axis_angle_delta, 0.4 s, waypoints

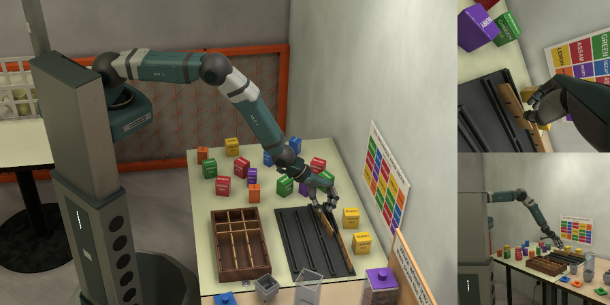R 387 -619 73, -21 -43 -88, 86 -50 4, 14, tips 15 33 125, 21 61 126, 4 62 125. Base. Camera -827 -1345 1356, 58 55 -60, 68 -73 -2

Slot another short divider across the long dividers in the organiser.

position: -0.1 0.0 -3.3; gripper: 1.4; index: 0.0 0.0 0.0; middle: 0.0 0.0 0.0
base: 0.0 0.0 0.0
